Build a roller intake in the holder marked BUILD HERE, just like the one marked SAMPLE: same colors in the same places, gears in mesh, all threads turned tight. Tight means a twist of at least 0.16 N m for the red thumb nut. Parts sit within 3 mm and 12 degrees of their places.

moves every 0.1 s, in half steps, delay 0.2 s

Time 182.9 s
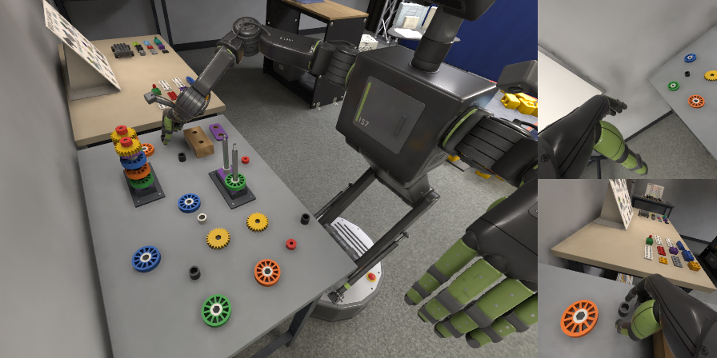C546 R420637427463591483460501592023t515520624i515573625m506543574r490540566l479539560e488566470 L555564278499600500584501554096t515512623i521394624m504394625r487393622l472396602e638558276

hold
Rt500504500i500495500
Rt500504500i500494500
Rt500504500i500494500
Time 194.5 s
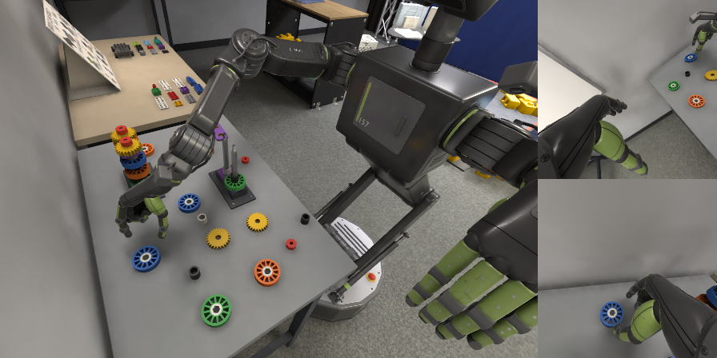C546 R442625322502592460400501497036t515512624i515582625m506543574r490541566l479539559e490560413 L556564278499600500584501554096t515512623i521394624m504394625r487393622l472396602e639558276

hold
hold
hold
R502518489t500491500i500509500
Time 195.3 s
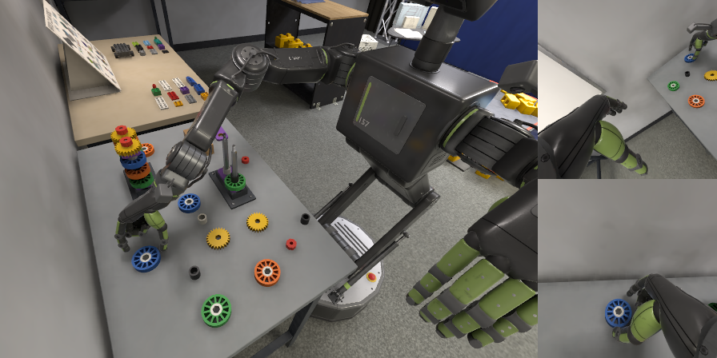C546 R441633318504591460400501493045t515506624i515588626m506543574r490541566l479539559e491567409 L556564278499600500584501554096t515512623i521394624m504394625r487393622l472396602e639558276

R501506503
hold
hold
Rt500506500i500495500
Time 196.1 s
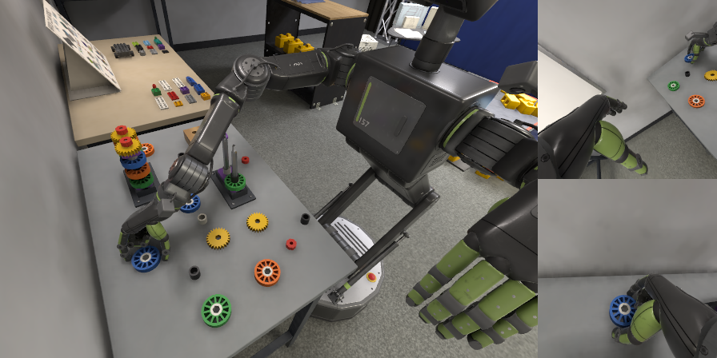C546 R441639317503591459400500494042t515507624i515586625m506543574r490541566l479539559e493571406 L556564278499600500584501554096t515512623i521394624m504394625r487393622l472396602e638558276

Ri500495500
Rt500499500i500499500
Rt500503500i500496500
Rt500508500i500492500m500500497r500500497l500500498
Rt500509500l501500497
Rt500510499i500491499m500500497
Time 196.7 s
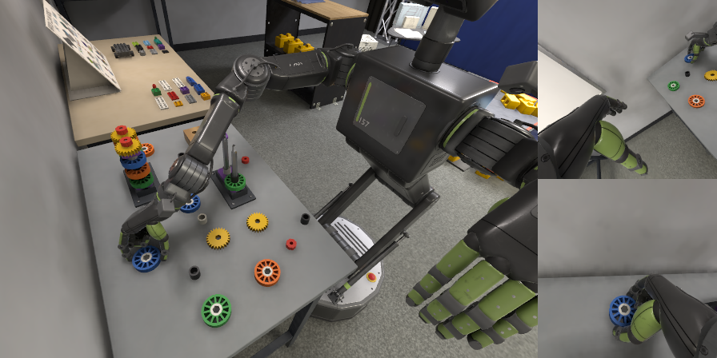C546 R441639317503591459400500494038t515510624i515582625m506543574r490541566l479539559e493570406 L556564278499600500584501554096t515512623i521394624m504394625r487393622l472396602e639558276

Ri501491499m500500497r500500497l501501497
Rm500500497
Rm500500497r500500497l500500498
Rm500500497r500500497l500500498
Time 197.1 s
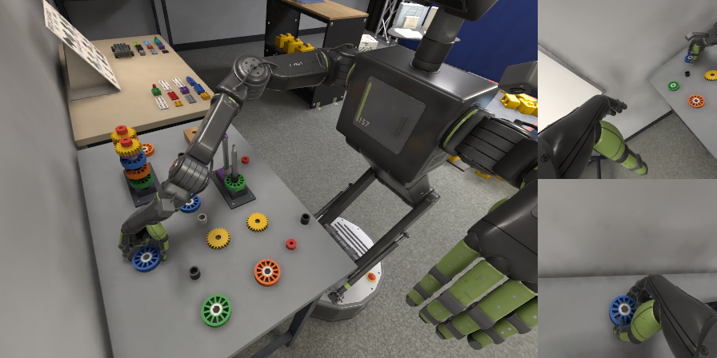C546 R441639317503591459400500494035t515512624i515581625m506543570r490541562l479539556e493570406 L556564278499600500584501554096t515512623i521394624m504394625r487393622l472396602e639558276

Rl501499499
Rm500500498
hold
hold
hold
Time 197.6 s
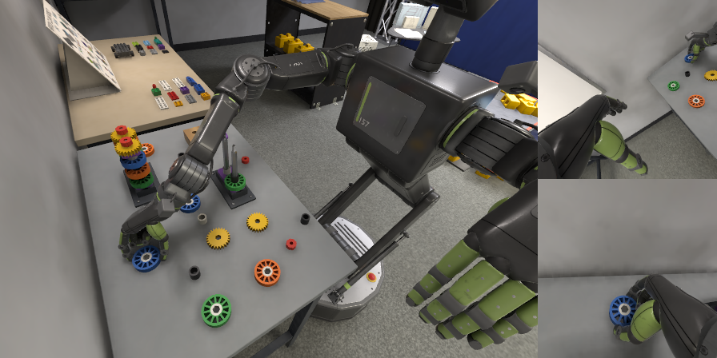C546 R441639317503591459400500494035t515512624i515581625m506543566r491540559l480539554e493570406 L556564278499600500584501554096t515512623i521394624m504394625r487393622l472396602e639558276

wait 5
R506478513e491492518
R511458528498504499500e482476536
R516440547498510499500e479458553
R523430561500516500500
R527424571500518500500
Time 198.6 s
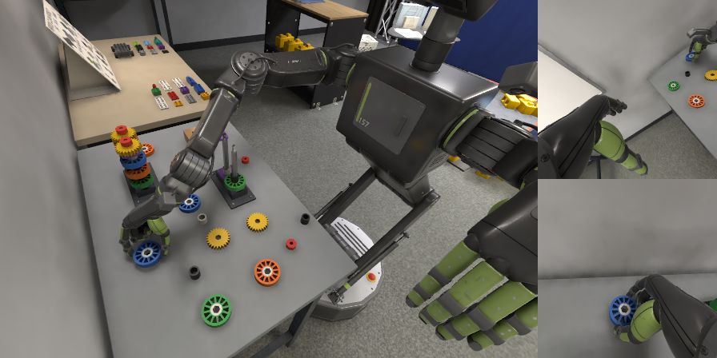C546 R442635319502591459400500496035t515512624i515581625m506543566r491540559l480539554e490568410 L556564278499600500584501554096t515512623i521394624m504394625r487393622l472396602e638558276

R528426576500518500500
R529428579501518498500
R529428579501520498500
R531432580501520498500
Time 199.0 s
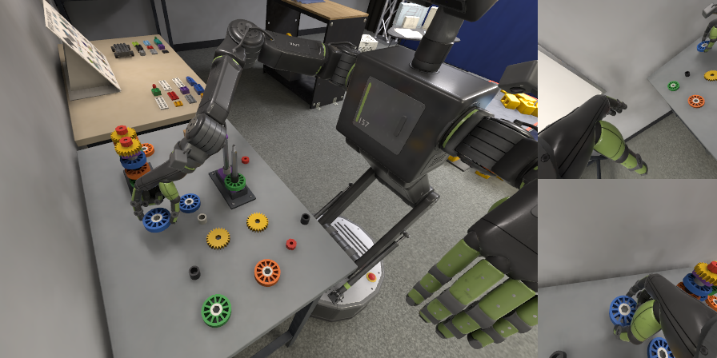C546 R447619334496591459400500508035t515512624i515581625m506543566r491540559l480539554e487555425 L556564278499600500584501554096t515512623i521394624m504394625r487393622l472396602e638558276

R531436583501518498500
R534440586501518498500
R534446589503520499500
R535452592503520499500e519466568
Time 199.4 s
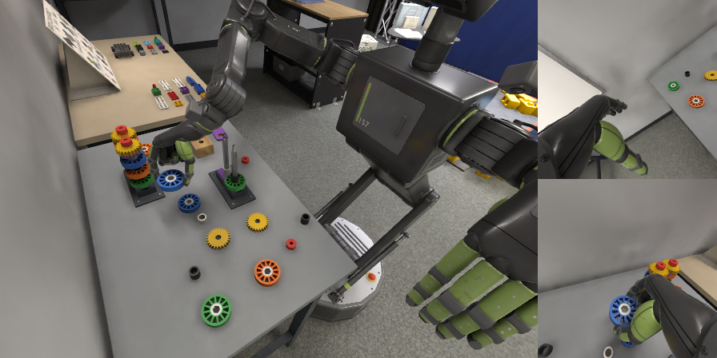C546 R453605351491591460403500523035t515512624i515581625m506543566r491540559l480539554e488544440 L556564278499600500584501554096t515512623i521394624m504394625r487393622l472396602e638558276

R536460595501520498500e521472569
R536470595501518498500
R533478591501518498500
R528488576501514498500
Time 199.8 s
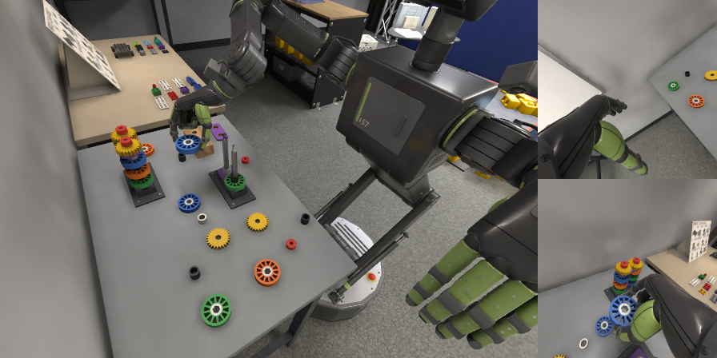C546 R460594370484591462407500537035t515512624i515581625m506543566r491540559l480539554e492537456 L556564278499600500584501554096t515512623i521394624m504394625r487393622l472396602e638558276

R521494557501510498500
R513496536501508498500
R508498521
hold
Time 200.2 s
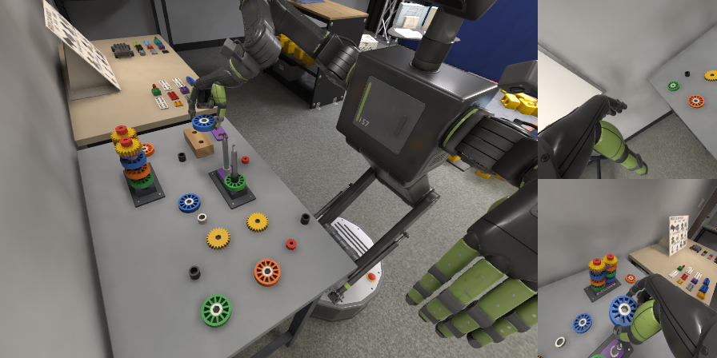C546 R466591387481591464411500547035t515512624i515581625m506543566r491540559l480539554e495538469 L556564278499600500584501554096t515512623i521394624m504394625r487393622l472396602e638558276

hold
hold
hold
R520498491
R538502481
